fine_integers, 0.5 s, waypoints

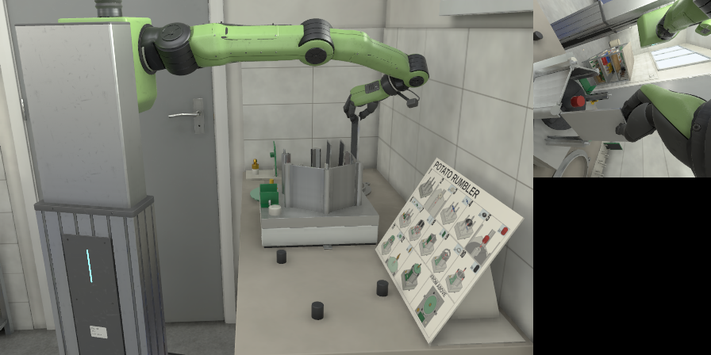R 324 -603 1100, 61 27 -75, -28 95 12, 0, tips 14 40 123, 23 52 125, 6 53 125, -10 43 55. Base. Camera -1105 -669 1360, 93 22 -30, 23 -97 -2
32399,-60265,110023,-2889,24167,2704,0,1434,3999,12328,2311,5221,12484,644,5333,12468,-997,4278,5523,0,0,0

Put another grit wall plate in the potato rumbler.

32444,-60304,102066,-2894,24161,2728,0,2263,8806,8827,1641,2458,10870,344,2434,10268,-993,4197,5572,0,0,0
